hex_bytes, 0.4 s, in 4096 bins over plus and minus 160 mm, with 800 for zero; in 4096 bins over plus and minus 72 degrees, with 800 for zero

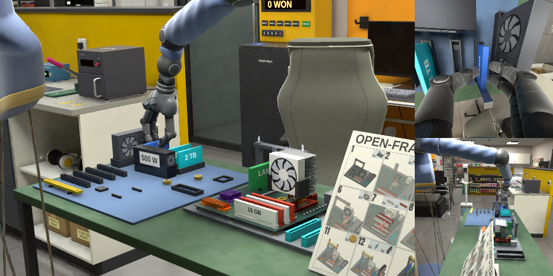R -184 494 2038, -21 95 22, -67 -31 68, 20, tips 0 -22 176, 15 21 178, -15 21 178. Base. Camera 577, -1 24 97, 100 4 0

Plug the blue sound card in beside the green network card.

7FC7F5811800800800EBC80083E8028007C68068007C6806800800800
